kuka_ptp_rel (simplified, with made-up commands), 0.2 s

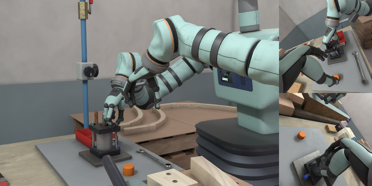R joints 55 22 -32 107 74 -110 56, 502 -5 111, 0 0 -100, 76 65 0, 5, tips 14 25 90, 16 48 92, 5 36 59. L joints 67 69 -42 116 117 -76 37, 456 131 200, -19 -17 -97, -66 75 0, 60, tips 12 -3 104, 20 -76 105, 5 -75 105. Torso joints 221. Base. Camera 705 865 346, -30 -94 -15, -95 31 0

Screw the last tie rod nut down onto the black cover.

R: PTP_REL {A1 -0.02, A2 0.02, A3 0.02, A4 0.06, A5 0.02, A6 -0.02, A7 0.02}
R: GRIP(8.4)
R: SET_thumb({thumb_x 0.0, thumb_y -1.2, thumb_z 0.0})
R: SET_index({index_x -0.3, index_y 1.7, index_z 0.3})
L: PTP_REL {A1 0.03, A2 0.00, A3 -0.01, A4 0.04, A5 -0.02, A6 -0.01, A7 0.06}
